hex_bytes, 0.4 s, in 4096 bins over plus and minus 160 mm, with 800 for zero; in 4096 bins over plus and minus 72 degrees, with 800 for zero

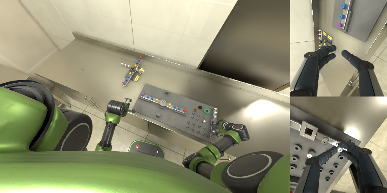R 549 873 160, 4 100 -9, 16 -9 -98, 4, tips 0 -11 144, 12 11 146, -12 10 146. L -125 729 340, 19 64 74, -16 77 -62, 13, tips 0 16 145, 12 -14 146, -12 -14 146. Base. Camera 941, 0 88 48, 100 0 0

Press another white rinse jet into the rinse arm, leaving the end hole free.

8047F684D800800800F6880079F82880084A82080085181B800800800800800800E4C800800800800800800800800800800800800
